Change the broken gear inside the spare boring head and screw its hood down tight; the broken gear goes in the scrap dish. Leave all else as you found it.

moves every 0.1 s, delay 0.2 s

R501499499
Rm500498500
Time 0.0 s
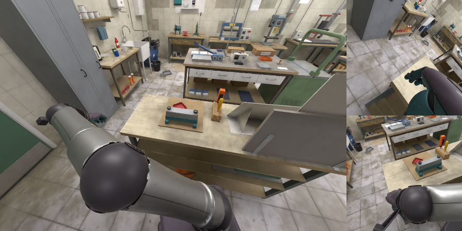C544 R400619347500600500482500598096t515488623i521606624m504606625r487607622l472604602e478551268

Ri498500500m500481499r500489501l500498501
Ri496500500m500456485r500458494l502476507
Ri495500500m502444462r502436467l506446496
Rm502458456r503448447l507438468
Ri498500500m502481468r502475456l504461454
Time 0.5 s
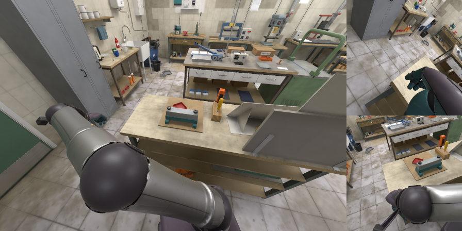C544 R400619347500600500482500598086t515488623i518605624m504573618r487578620l473590608e478551268

Rl502488462
Rm500499494l500500484
Rm500500495r500501495l501500495
B501503496
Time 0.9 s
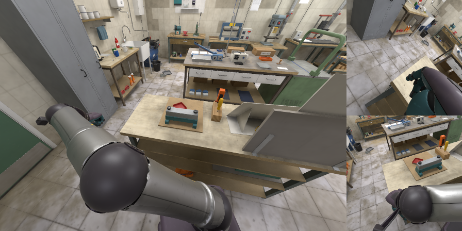C544 R399619347500600500482500598071t515488623i516605624m506543579r490539571l478539563e478551268

B502512487
Rl500501499 B505525473
B508537460
B511547450
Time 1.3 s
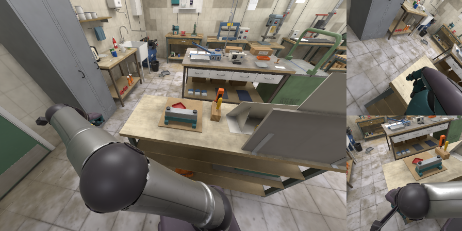C544 R399619347500600500482500598072t515488623i516605624m506543574r490540567l479538560e477552267

B513553443
B514556439
B514556438
B513554440
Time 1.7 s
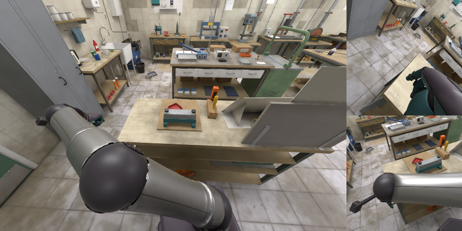C544 R399619347500600500482500598072t515488623i516605624m506543574r490540566l479539560e480552267

B511549446
B509541455
B507530466
B504518479
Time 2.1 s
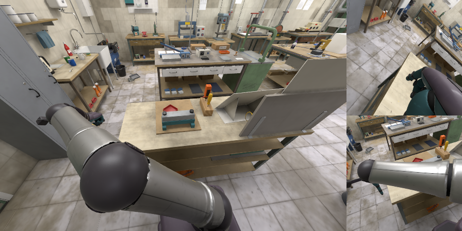C544 R400619347500600500482500598072t515488623i516605624m506543574r490540566l479539560e480551267

hold
hold
hold
hold
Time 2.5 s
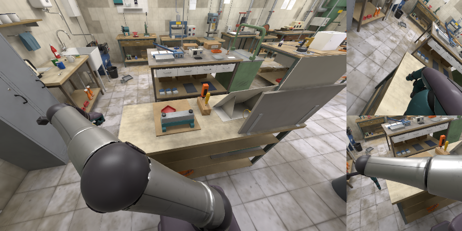C544 R400619347500600500482500598072t515488623i516605624m506543574r490540566l479539560e479551268

hold
hold
hold
R509500503t500502501i500498501
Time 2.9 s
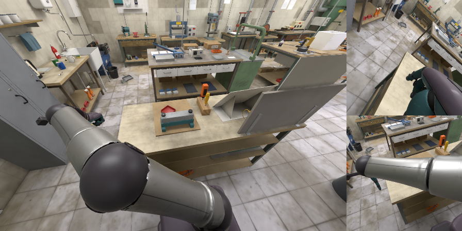C544 R399619347500600500482500598072t515488623i516605624m506543574r490540566l479539560e478551268

R519501507t500512501i500489501
R533503514
R545503520t500513501i499486501
R555505525i499487500
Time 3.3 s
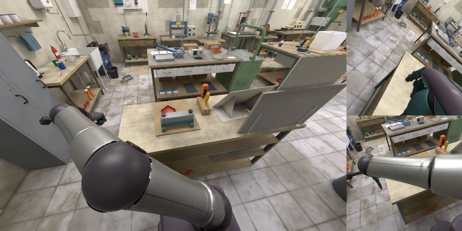C544 R403620349500600500482500598063t515493624i516598625m506543574r490540566l479539560e479551268

R562505529t500505498i500487500
R565506530t500509500i500489500
R567506530t500511500i500495500
R567507530t500512500i500495500
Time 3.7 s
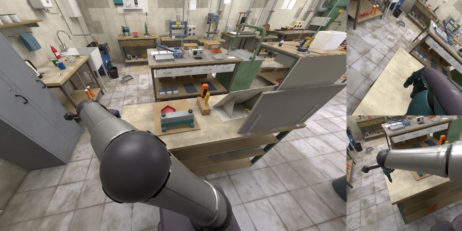C544 R419621357500600500482500598043t515505624i515582625m506543574r490540566l479539560e487545269

R567507530t500499500i500499500
R567506530t500508499i501486498m500500499r500500499l500500499
R567506530500501500500t500502500i500498500m500500501r500500499l501500500
R567506530t500504500r501500500
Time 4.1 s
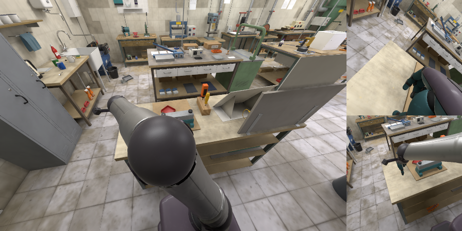C544 R441624367500600500482500598032t515513625i515577625m506543574r490540566l479539560e496540273

R567507531t500501500m500500501r500500501l500500501
R567506531
R568506531
R568506530
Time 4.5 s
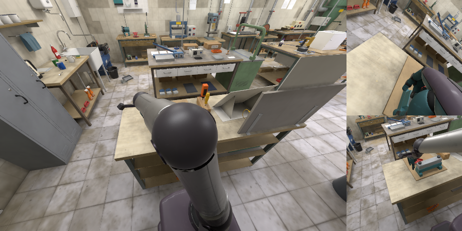C544 R462626377500600499482501598026t515518624i515575625m506543575r490540566l479539560e504537277

R568506530501501500500
R567507530
R567507530
R568506531
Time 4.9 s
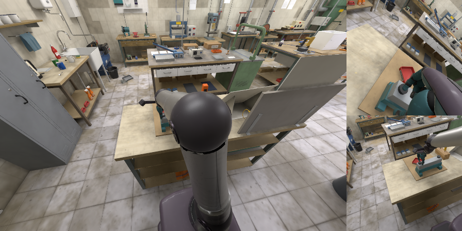C544 R483628387500600500483500599026t515519624i515575625m506543575r490540567l478539560e511536283

R568506531
R568506530500501500500
R566506529e520508529
R562506528e519509528
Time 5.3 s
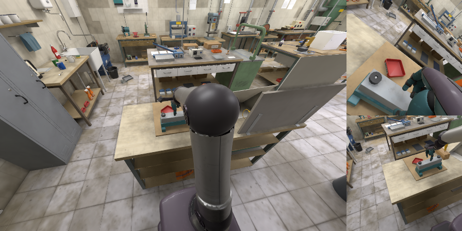C544 R505631397500600500483500599026t515519624i515575625m506543575r490540567l478539560e518537291

R556506525e519509527
R546505520e517508522
R534503514
R520501508
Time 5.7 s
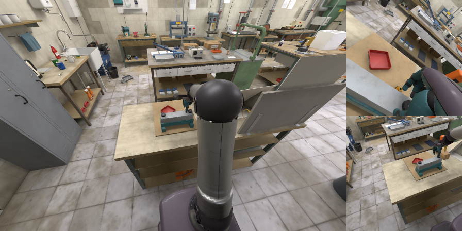C544 R524633405500600499484501599026t515519624i515575625m506543575r490540567l478539560e524540300

hold
hold
hold
hold
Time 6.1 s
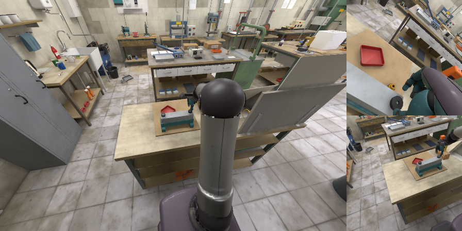C544 R531634409500600500484500599026t515519624i515575625m506543575r490540567l478539560e527541304

R501500499
R502500499500501500500
R504502498500504501500
R504503498500506501500
R504505498500507500500
R503505498500506500500
R502506498501505500500
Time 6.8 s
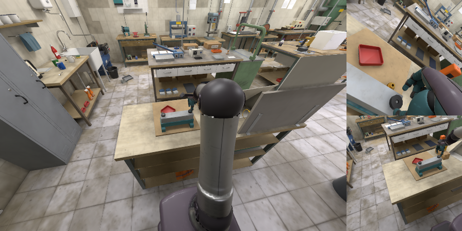C544 R532634408500600500487500599026t515519624i515575625m506543575r490540567l478539560e527541304

R501506498
R501507499
R501507499500501500500
R501507499
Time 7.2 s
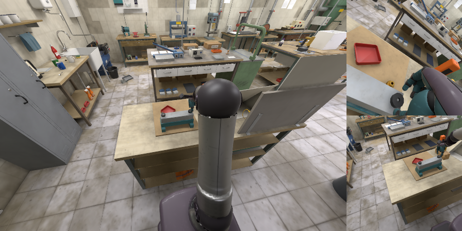C544 R532636408500600500493500600026t515519624i515575625m506543575r490540567l478539560e526542304

R500507499
R500507499
R501507499
R501507499
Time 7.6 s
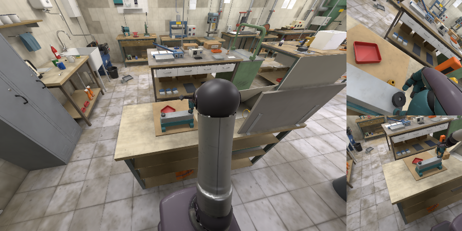C544 R532639408500600500494500600026t515519624i515575625m506543575r490540567l478539560e526542305

R501506499
R500506499
R501506499
R501507499
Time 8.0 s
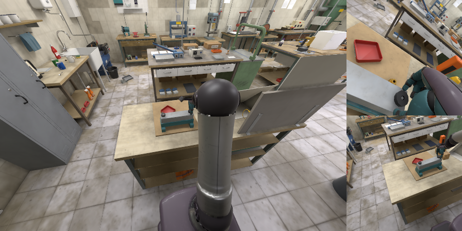C544 R532641408500600500494500600026t515519624i515575625m506543575r490540567l478539560e526543306

R501499499
hold
hold
Ri500499500
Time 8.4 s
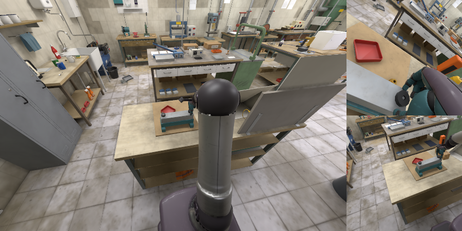C544 R532642408499600501494499600026t515518624i515575625m506543575r490540567l478539560e526543307

Rt499501500
hold
Rt500504500
R501498499t500512500i499500500
R500496499
R500496499500499499500t500507500i500497500
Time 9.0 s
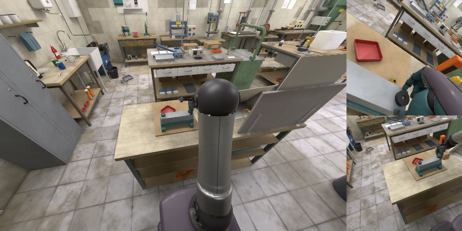C544 R532642408500600500494500600024t515520624i515575625m506543575r490540567l478539560e526543307

Rt501515496i502483497m500500498r500500498l501500498
Rt503527490i504471491m500500497r500500497l501500497
R501498500500500500500t503529489i504470490m500500497r500500497
Rt503530488i504471489m500500497r500500497l501500497
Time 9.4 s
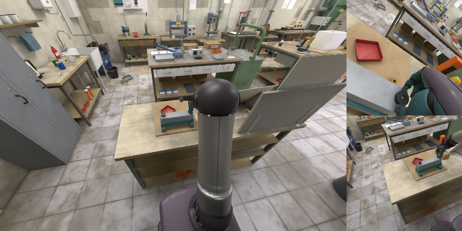C544 R532641408500600500493500600014t515527624i515569625m506543573r490540566l479539559e526543307

Rt503531488m500500497r500500497
R501498499500499500500t503532487i505471489m500500497r500500497l500500498
R501498499500497500500t503533486i505470488m500500497r500500497l500500498
R500498499500491500500t503534485i504469487m500500497l500500498
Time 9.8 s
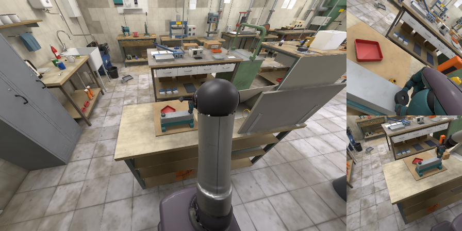C544 R532641408500600500493500600012t515528624i515567624m506543569r490540562l479539556e526543306

R499499499500482500500t508534485i498469486m500500497r500501497l500501498
R500498499500471500500
R501498499500461500500t514533485m500501497r500501498l500501498
R502498499500454501500
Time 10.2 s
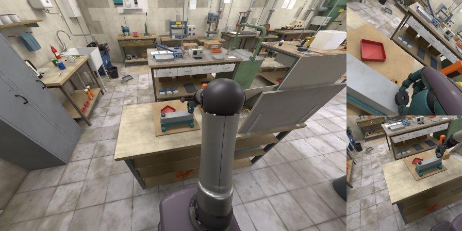C544 R532641408501600500481500598010t508529623i520566625m506543566r490540559l479540553e529543307

R501498499500450501500i504470487r500501499l500501498
R500498498500448501500
R499498498500447501500
R499498497500447501500t503534485i506469487m500501499r499501499
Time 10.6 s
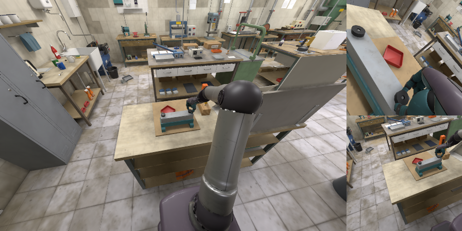C544 R532641408501600500437501577012t518529624i515567625m506544563r490541557l478541551e543546311

R499498497500448501500e517534535
R499498497500448501500
R499498497499448501500t502533486r500501499
R499498496499450500500
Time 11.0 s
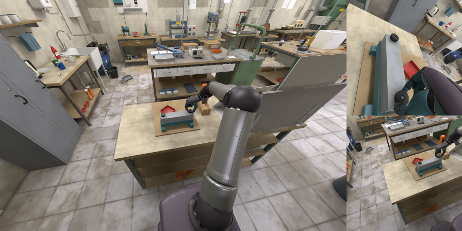C544 R532641408501600501404500529012t518529624i515567625m506545562r490542556l478541551e552555320

R499498496499455500500
R499498496499463500500
R499498497499474500500
R499498497499485500500t502522493i503480494
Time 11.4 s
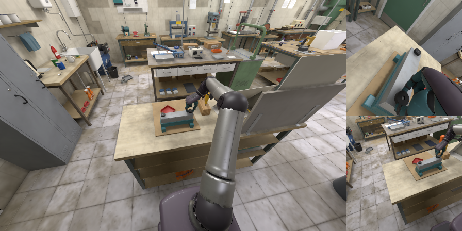C544 R532641407500600501403500475013t516528624i515567625m506545562r490543556l478541551e554567331

R499498497499495499500t501504499i501497499
R499498497500506499500t501498500i500502500
R499497497500518499500t501497500i500504500
R500495498500532500500t501492499i500508500m500499502r500499501l500499501
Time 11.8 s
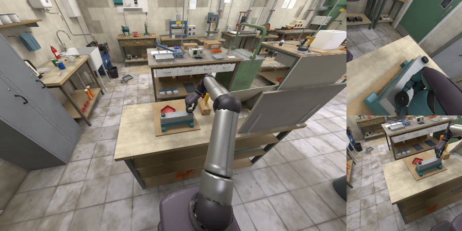C544 R532641407500600500409500459015t515527624i515568625m506545562r490543556l478541551e552573336

R500495499500549500500t500492500m500499506r500499502l501497503
R500495500500562500500t499494500i500503500r500498506l500499504
R500495500500571500500t499499500m500500506r500499504l501499504e486447451
R501495499500575500500t500501500m500500506l501500506e474449450
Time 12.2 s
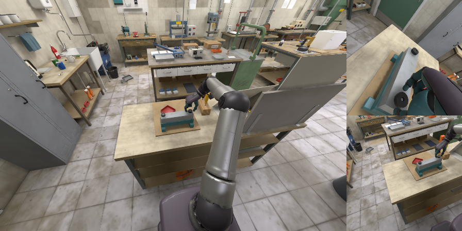C544 R532640408500600500400500495026t515519624i515575625m506544566r490542557l478539552e554566330

R501496499501576500500r500500502
R502496499501574500500m500500504
R503497499501568500500r500500502
R503497499501562499500r500500502l500500501
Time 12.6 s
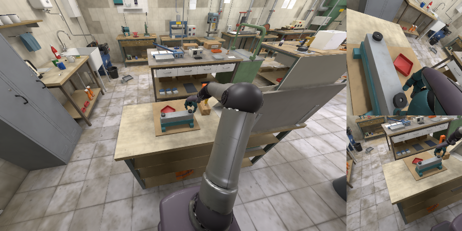C544 R531639408500600499428501569025t515519624i515575625m506544573r490541562l479539558e548550315

R502498499501556499500r500500502
R501497499502552499500r500500502
R500497499502549499500r500500502
R501497500502550499500e415517498
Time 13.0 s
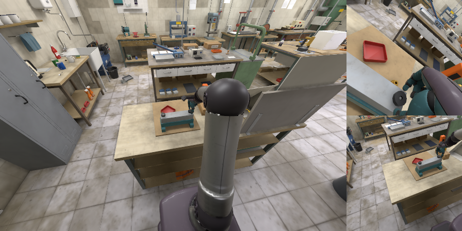C544 R532639408500600498488502599025t515519624i515575625m506544574r490541564l479539560e531542306

R501498500501554499500
R501497501501559498500
R500496500501565498500
R500496500501570497500
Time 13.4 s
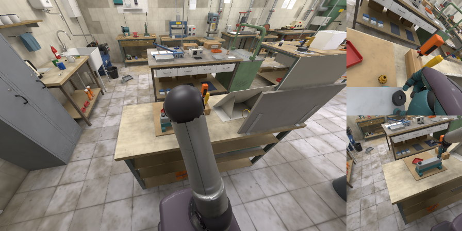C544 R533640408498600498544502590025t515519624i515575625m506544574r490541566l479539560e507546306

R499498499501574497500
R499500499501575498500
R500503499500576498500
R500504498500574499500
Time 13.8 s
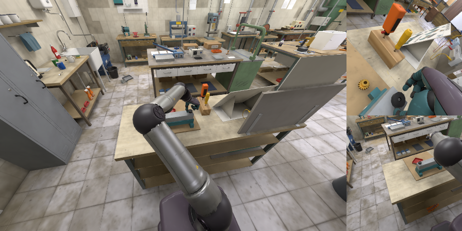C544 R533639408499600500594501534025t515519624i515575625m506544574r490541566l479539560e482565312

R501505498499565499500
R501505497499552499500t500504500i500496500
R501503497498535500500t500511500i500489500
R501501497499522500500t500511500
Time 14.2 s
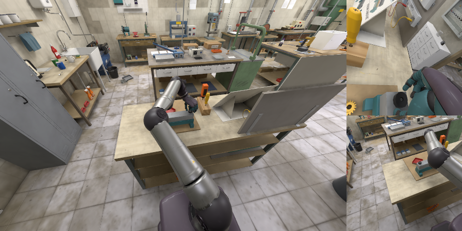C544 R533640408500600501590501457025t515519624i515575625m506544574r490541566l479539560e484583328

R501500498t500507500
R502500498500506500500t500505498i501497499m500500499r500500499l500500499
Rt502519494i503485495m500500497r500500497l500500498
Rt504532487i505473488l501500497
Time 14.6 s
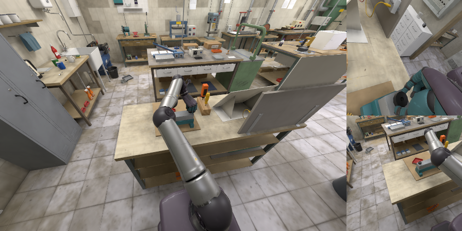C544 R533641407500600500577500436015t515524625i515566625m506544574r490541566l479539560e491588336

Rt504534486i504472487m500500497r500500497
R502499499t504536485i504470486m500500497r500500497l501501497
R502499499500498500500t504530490i502475490m500500497
R503499499500496500500t506525492i498479492m500500497r500500497l500500498
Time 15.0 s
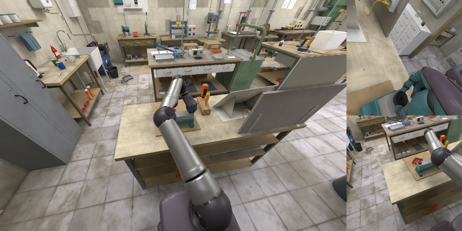C544 R532641407500600500576500435012t514527624i520564625m506544571r490541562l479539557e492589336

R502499499500490500500t508522493i497482493m500500497r500500497l500500498
R503499500500480500500t510520494i494484494m500500497l500500498e483495487
R502499500500466500500t509519495i500486496m500500497r500501497l500501498
R502499500500450500500t506518495i501488496m500500497l500501498
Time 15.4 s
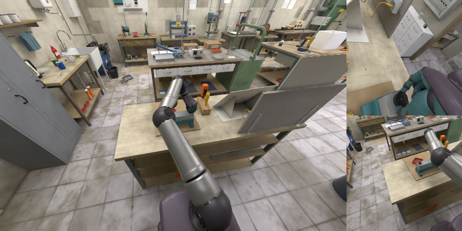C544 R533641407500600500580500440013t514526624i517564624m506544567r490540559l479540554e491588335

R503499501500437499500t503517496i502488497
R503499501501429499500t501515496m500501498r499501499l500501499
R502499501501425499500i502488497
R501500501501424499500t501515496i502489497r500502499
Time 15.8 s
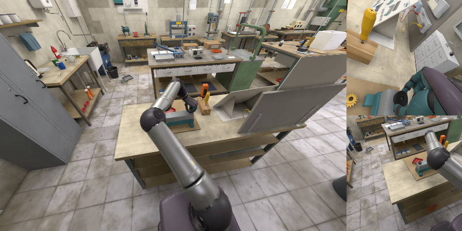C544 R533641408499600499600501491014t518526624i515565625m506544564r490541557l478541552e482581325

R501500501501426499500
R500500501501431499500
R499500501501436500500t500515496
R499500501502443500500t499514496
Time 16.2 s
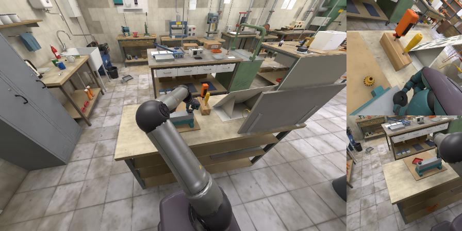C544 R533641408499600498574502567014t518526624i515565625m506545563r490543556l478542551e486561311

R499499501502448500500t498514497
R498499500502452500500
R498499500501452501500
R499499500501452501500e573499507
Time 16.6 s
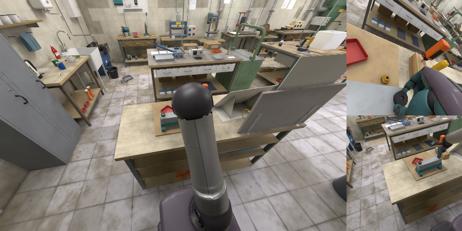C544 R533641409501600499519501598014t518526624i515565625m506545563r490543556l478542551e512545307

R499499500501450502500
R498499500500445502500
R498499499500437502500
R498499499500430502500
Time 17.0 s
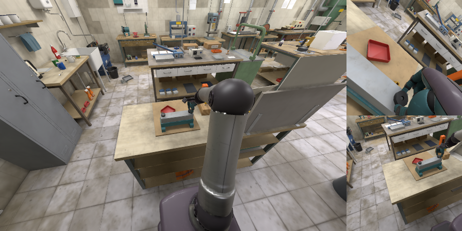C544 R532641409502600499466501594014t516527624i515566625m506545563r490543556l478542551e535543308

R498499498500426503500
R498499498499424503500
R499499497499424502500
R500499497499432502500
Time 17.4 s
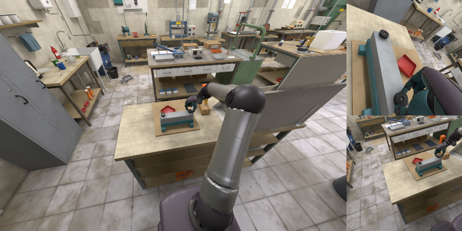C544 R531641409502600501410502544014t516526624i515565625m506545563r490543556l478542551e552552317

R500500496498444501500
R500500496498461501500
R500500497498475500500i501490497
Rt500507499i501495499
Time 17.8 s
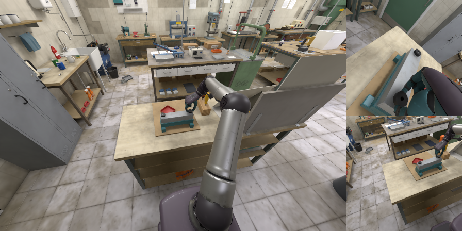C544 R531641408501600501404501473014t516525625i515565625m506545563r490543556l478542551e556568331

R500500497499498500500t500499500i500501500
R500499498499509500500t500498500i500502500
R501497498499521500500t500496500i500505500e503484488
R501496499499537501500t500495499i500507500m500499503r500498502l500499501
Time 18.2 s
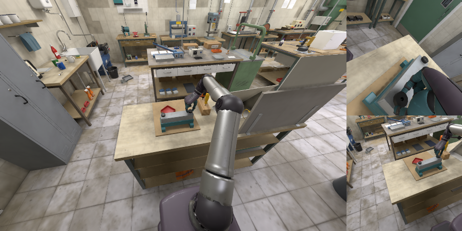C544 R531641408500600501409501460017t516524625i515566625m506545563r490543556l478542551e555574335

R501494500500553501500m500499506r500499504l501497503
R501494500500566500500r500498507l501498505
R501494500500573500500t499500500i500502500m500500506l500499503
R502495499500576500500m500500506l500500502
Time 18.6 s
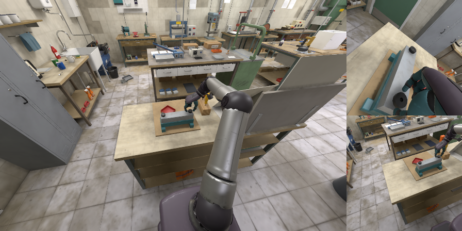C544 R531640408500600500400500500024t516519624i515573625m506544567r490542559l478539553e556565329

R503496499501576500500r500500502l500500502
R503496499501571500500m500500503r500500502
R503497499502564500500
R502497499502558500500r500500502l500500502
